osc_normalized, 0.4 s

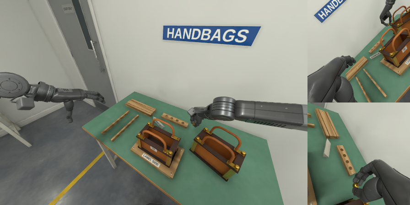R 479 -202 979, 1 0 -100, 100 10 1, 8, tips 15 34 125, 24 56 126, 6 57 125, -10 42 57, -22 41 52. L 418 309 1101, 12 -13 -98, -70 70 -17, 96, tips 16 25 115, 21 -120 115, 4 -120 117, -13 -121 113, -28 -116 93. Base. Camera 94 5 1410, 79 4 -61, 4 -100 0

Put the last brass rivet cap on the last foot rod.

[-0.320, 0.432, 0.083, 0.001, -0.007, -0.108, 1.00, 0.000, 0.000, 0.000, 0.000, 0.000, 0.000, 0.000, 0.000, 0.000, 0.000, 0.000, 0.000, 0.000, 0.000, 0.000, 0.000, 0.002, 0.000, 0.000, 0.000, 0.000, -1.00, 0.000, 0.000, 0.000, 0.000, 0.000, 0.000, 0.000, 0.000, 0.000, 0.000, 0.000, 0.000, 0.000, 0.000, 0.000, 0.000, 0.000, 0.000]
